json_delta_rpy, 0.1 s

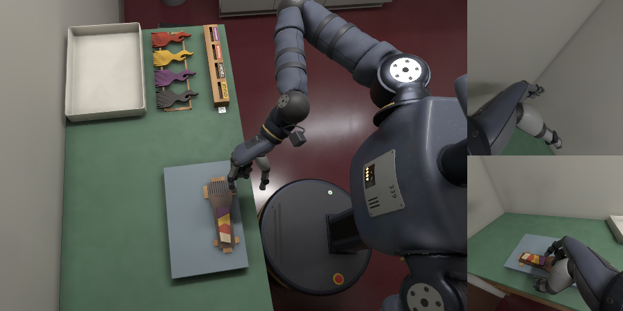R 394 -18 150, -9 63 -77, 99 13 -1, 36, tips 15 12 125, 15 82 125, 7 44 74, -10 40 66, -22 39 59. L 510 341 348, 93 -30 -19, -32 -94 -8, 96, tips 15 12 123, 21 -106 124, 4 -106 125, -13 -107 122, -28 -104 102. Base. Camera 477 187 906, -6 -35 -93, -100 -1 7

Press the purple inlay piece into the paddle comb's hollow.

{"done": true}
